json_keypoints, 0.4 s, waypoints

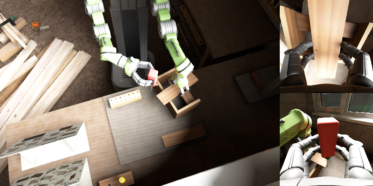R 600 125 1219, 48 86 -17, 87 -49 1, 35, tips 18 -23 145, 18 28 147, -18 28 146, -18 -22 144. L 559 292 996, 0 2 -100, 82 58 1, 68, tips 19 43 146, 18 -41 146, -18 -41 146, -18 43 146. Base. Camera 1091 74 2208, -38 -1 -92, 2 100 -2
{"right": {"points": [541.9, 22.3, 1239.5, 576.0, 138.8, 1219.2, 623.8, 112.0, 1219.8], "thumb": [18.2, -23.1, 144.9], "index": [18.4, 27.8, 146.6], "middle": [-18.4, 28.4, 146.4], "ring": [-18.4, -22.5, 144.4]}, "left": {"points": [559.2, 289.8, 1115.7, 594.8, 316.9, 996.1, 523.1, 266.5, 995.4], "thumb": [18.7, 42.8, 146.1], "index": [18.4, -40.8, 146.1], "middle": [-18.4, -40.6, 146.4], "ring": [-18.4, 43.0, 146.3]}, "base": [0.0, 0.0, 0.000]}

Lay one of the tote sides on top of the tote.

{"right": {"points": [540.7, 22.6, 1240.5, 581.1, 135.6, 1220.5, 616.3, 115.9, 1220.9], "thumb": [18.2, 14.0, 124.9], "index": [19.4, -26.1, 112.5], "middle": [-17.4, -25.7, 113.4], "ring": [-17.4, 26.4, 111.5]}, "left": {"points": [569.3, 271.6, 1117.5, 578.3, 309.1, 998.2, 559.6, 238.9, 996.8], "thumb": [18.0, -0.1, 132.7], "index": [19.4, 17.2, 119.1], "middle": [-17.4, 17.4, 119.4], "ring": [-17.4, -16.0, 120.4]}, "base": [0.0, -0.2, 0.000]}
